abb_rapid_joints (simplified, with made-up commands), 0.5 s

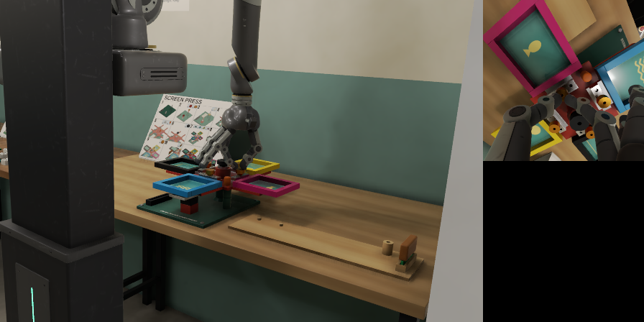R joints 8 52 16 112 -44 24 -113, 536 50 938, 0 0 -100, -81 58 0, 4, tips 0 -15 174, 30 117 163, 0 12 176, -30 118 163. Torso joints 976. Base. Camera -595 -775 1267, 79 57 -22, 59 -80 5
MoveAbsJ [8.1,51.9,16.2,112.3,-43.9,24.2,-112.6], v10, fine, tool0;
g_MoveTo 3.6;
Set_thumb [0.0,-14.9,173.9];
Set_index [30.3,117.5,162.9];
Set_middle [0.0,12.0,176.3];
Set_ring [-30.3,117.6,162.7];
Set_torso [975.7];
Set_base [0.0,0.0,0.0];

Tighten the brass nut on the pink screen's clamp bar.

MoveAbsJ [-1.5,50.9,5.4,111.8,-19.9,20.6,-66.5], v100, fine, tool0;
g_MoveTo 0.0;
Set_thumb [0.0,-10.2,172.4];
Set_index [30.3,104.0,172.2];
Set_middle [0.0,2.6,172.2];
Set_ring [-30.3,103.1,172.2];
Set_base [0.1,0.0,0.0];
